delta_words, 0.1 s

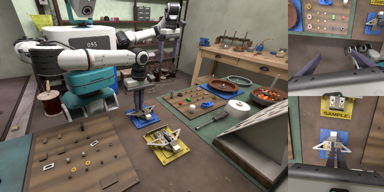R -17 402 540, 0 100 0, -89 -1 -46, 10. L 154 226 842, 0 100 0, -74 0 -68, 128. Base. Camera 444, 1 52 85, 100 -2 0

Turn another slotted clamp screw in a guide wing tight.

R right 3 away 2 cw 28 tipright 1 close 3 L right 0 B500500500
